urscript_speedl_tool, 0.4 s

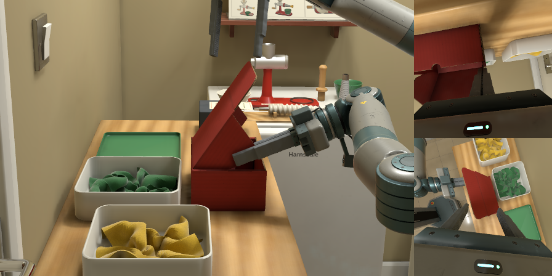R 63 257 1430, -8 94 -34, -92 6 38, 86. L 69 435 1265, -92 38 -2, 2 -1 -100, 2. Base. Camera 544, 0 30 95, 100 -1 0

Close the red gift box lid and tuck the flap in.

speedl(in_tool([0.115, 0.046, 0.097, 0.39, -0.23, -0.62]), a=5) # right
rq_move(84) # right
speedl(in_tool([0.000, 0.001, 0.001, 0.00, 0.00, 0.00]), a=5) # left
rq_move(254) # left
set_base([0.000, 0.000, 0.000])
